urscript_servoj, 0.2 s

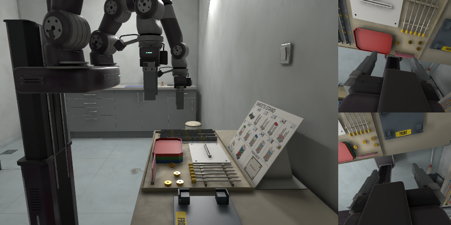R joints 17 10 17 131 0 22 -17, 320 -270 371, 0 0 -100, 0 -100 0, 94. L joints -20 32 25 102 0 22 20, 412 59 283, -1 0 -100, 0 -100 0, 94. Torso joints 930. Base. Camera 372 -900 444, -1 98 -20, 100 0 -1
servoj([0.2910, 0.1701, 0.2967, 2.2886, 0.0003, 0.3849, -0.2912]) # right
rq_move(0) # right
servoj([-0.3463, 0.5509, 0.4309, 1.7785, -0.0007, 0.3804, 0.3465]) # left
rq_move(0) # left
set_torso([0.930])
set_base([0.000, 0.000, 0.0000])

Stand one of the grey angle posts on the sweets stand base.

servoj([0.2928, 0.1717, 0.2968, 2.2870, 0.0000, 0.3848, -0.2929]) # right
servoj([-0.3476, 0.5518, 0.4304, 1.7770, -0.0003, 0.3812, 0.3478]) # left
set_base([0.001, 0.000, 0.0002])
